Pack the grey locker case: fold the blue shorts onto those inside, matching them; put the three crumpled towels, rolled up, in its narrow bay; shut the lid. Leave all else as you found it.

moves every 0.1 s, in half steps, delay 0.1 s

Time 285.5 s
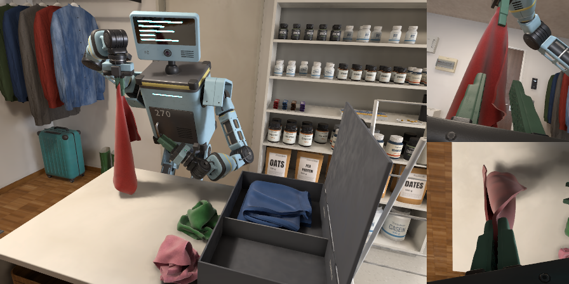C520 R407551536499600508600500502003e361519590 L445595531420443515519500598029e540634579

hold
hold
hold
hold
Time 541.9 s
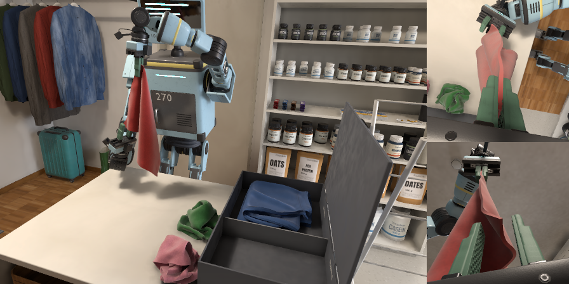C520 R412578531528406481445500417034e385617617 L425533534490599503532500595003e500506552

R513462496
R511468496
R506482498
hold
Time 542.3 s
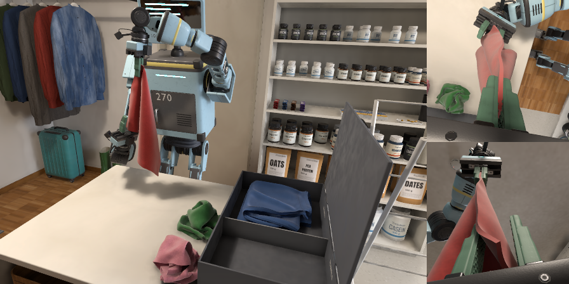C520 R415570530528406481445500417030e386616617 L425533534490599503532500595003e500506552

hold
R500500500500500500485
hold
hold
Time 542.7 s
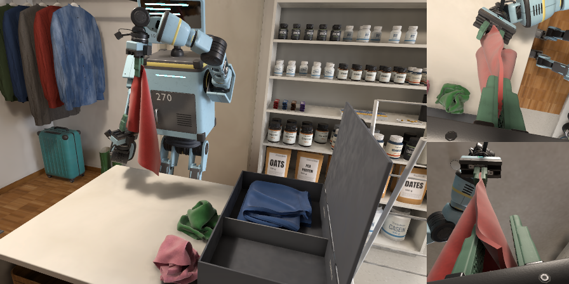C520 R415569530528406481445500417023e386616617 L425533534490599503532500595003e500506552

hold
R500500500500500500493
R500500500500500500493
R500500500500500500495
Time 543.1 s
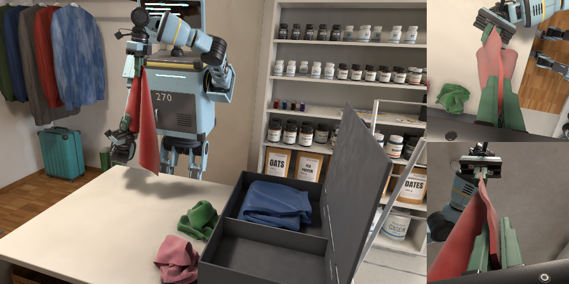C520 R415569530528406481445500417006e386616617 L425533534490599503532500595003e500506552

hold
hold
hold
hold
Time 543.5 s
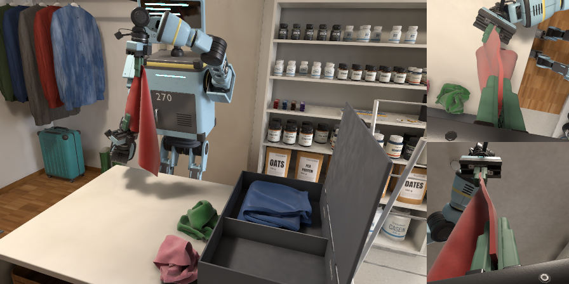C520 R415569530528406481445500417003e386616617 L425533534490599503532500595003e500506552

hold
hold
hold
hold
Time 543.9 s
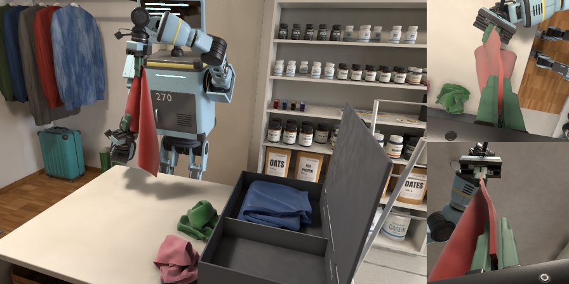C520 R415569530528406481445500417003e386616617 L425533534490599503532500595003e500506552

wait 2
R492500502504494507500 L502500493503500510500
R487500504507490515500e453500509 L503502484506500519500
R484500503508488516500 L504504480507500521500
R482498504509486516500 L504506480507500521500
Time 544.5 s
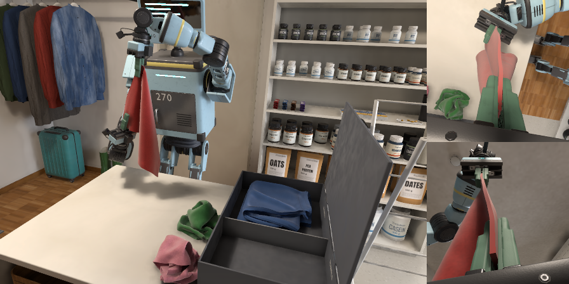C520 R414569531534408480448499415003e381617618 L425533532484598505532500595003e503508551

R482498504510484518500 L502506480507500523500
R482496504509484520500 L503506482510500524500
R480496502509484520500 L505506482508500525500
R480496502511484520500 L504508480508498525500
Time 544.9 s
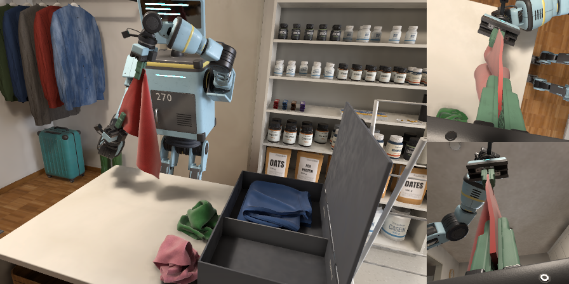C520 R410569531548415478458499409003e370615620 L426535528467594512533500595003e510513547

R479496501511488520500 L502508480509498527500
R479496499509490522500 L502508480509500529500
R478494497508494525500 L504512480510500530500
R475492494508498525500 L505514482510500530500
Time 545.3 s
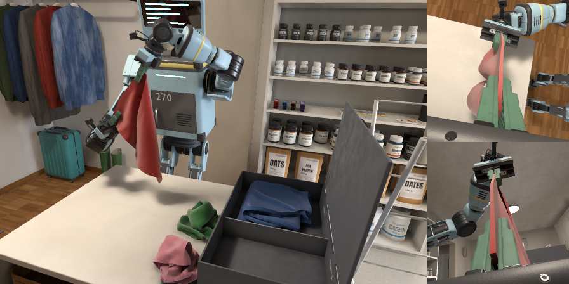C520 R405568531563426478467500406003e358610620 L426537524449585517532500595003e518522544

R473492494508500525500 L505514482510498530500
R472490492508500525500 L505516482510500530500e537546496
R473490490509500527500 L505518482511500532500e535548497
R473490490511500526500 L503518482511500532500
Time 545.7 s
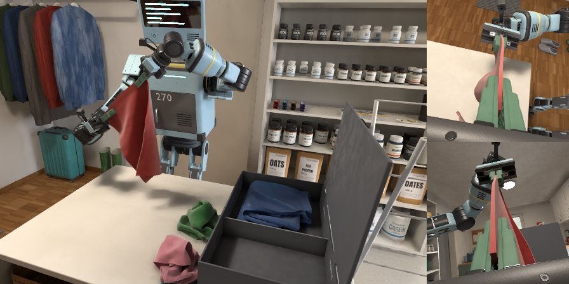C520 R400565530576440474467500405003e347603621 L427541520432569523532500595003e526532543

R476490491511500526500 L503520482512498530500
R478488490508500525500 L501518483510498530500
R480488492508500525500 L499518485510500530500
R482490491507500523500 L499518485510500530500
